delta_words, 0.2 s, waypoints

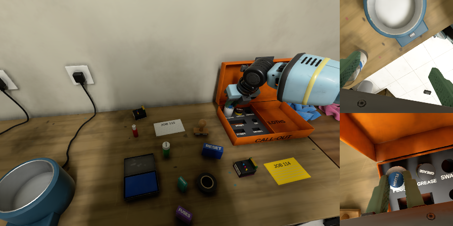R 266 423 510, -5 92 38, 99 0 13, 23. L -409 261 83, 0 100 0, 76 0 -65, 110. Base. Head -9 43. Camera 1313, 0 68 73, 100 0 0

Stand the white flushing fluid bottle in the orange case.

R down 5 close 3
